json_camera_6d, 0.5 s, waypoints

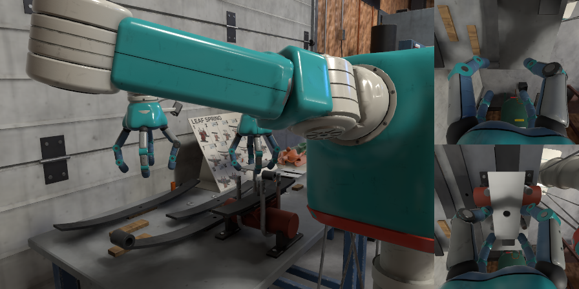R 90 50 802, 3 99 16, 8 16 -98, 62, tips 0 -37 123, 38 0 123, 0 38 123, -37 0 123. L -138 42 662, 3 98 18, 99 -5 9, 77, tips 0 45 123, 45 0 123, 0 -45 123, -44 0 123. Base. Camera 381, -3 -98 -17
{"right": {"position": [0.090, 0.050, 0.802], "rotation": [0.996, -0.043, 0.075, 0.081, 0.156, -0.984], "gripper": 0.062, "thumb": [0.000, -0.037, 0.123], "index": [0.038, 0.000, 0.123], "middle": [0.000, 0.038, 0.123], "ring": [-0.037, 0.000, 0.123]}, "left": {"position": [-0.138, 0.042, 0.662], "rotation": [-0.102, -0.175, 0.979, 0.994, -0.050, 0.094], "gripper": 0.077, "thumb": [0.000, 0.045, 0.123], "index": [0.045, 0.000, 0.123], "middle": [0.000, -0.045, 0.123], "ring": [-0.044, 0.000, 0.123]}, "base": [0.000, 0.000, 0.000]}

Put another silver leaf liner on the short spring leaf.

{"right": {"position": [0.087, 0.056, 0.792], "rotation": [0.993, -0.043, 0.112, 0.117, 0.152, -0.981], "gripper": 0.047, "thumb": [0.000, -0.032, 0.122], "index": [0.029, 0.000, 0.121], "middle": [0.000, 0.030, 0.121], "ring": [-0.030, 0.000, 0.121]}, "left": {"position": [-0.137, 0.042, 0.662], "rotation": [-0.102, -0.175, 0.979, 0.994, -0.050, 0.094], "gripper": 0.076, "thumb": [0.000, 0.045, 0.123], "index": [0.045, 0.000, 0.123], "middle": [0.000, -0.045, 0.123], "ring": [-0.044, 0.000, 0.123]}, "base": [0.000, 0.000, 0.000]}
